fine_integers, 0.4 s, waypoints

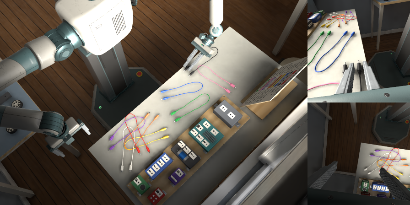R 394 -455 354, 0 0 -100, 0 100 0, 128. L 348 282 18, -2 -82 -57, -100 2 0, 26. Base. Camera 937 -375 1589, -33 21 -92, 68 73 -7
39418,-45470,35387,12,-31392,-24,12800,34813,28170,1827,16256,-16546,8454,2567,0,0,0

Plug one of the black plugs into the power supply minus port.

39395,-45467,35399,12,-31389,-52,12800,34761,28172,1807,16264,-16555,8449,0,11,-22,-4
